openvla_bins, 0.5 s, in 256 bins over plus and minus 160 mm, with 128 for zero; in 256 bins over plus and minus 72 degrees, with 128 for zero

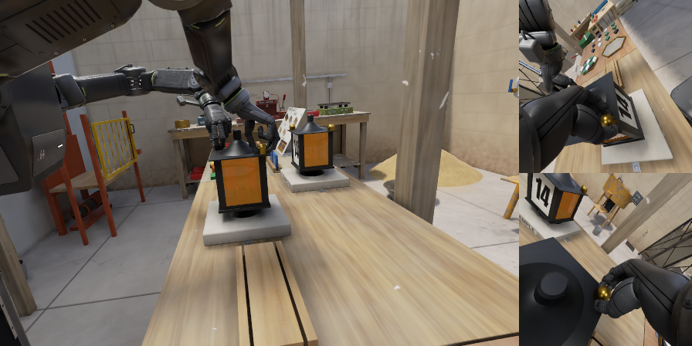R 6 -59 633, 7 96 28, 97 -12 20, 17, tips 12 25 104, 20 55 105, 5 54 105, -8 34 49, -18 33 45. L -122 -78 735, 7 96 29, -45 -22 86, 16, tips 16 -25 104, 19 -54 105, 4 -54 105, -8 -33 50, -18 -33 45. Base. Camera 339, -8 -96 -28

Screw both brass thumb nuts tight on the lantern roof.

128 128 128 123 65 110 72 126 115 131 129 136 130 128 137 130 128 128 128 128 128 128 129 128 128 123 65 110 69 131 141 131 129 120 130 128 121 130 128 128 128 128 128 128 128 128 128
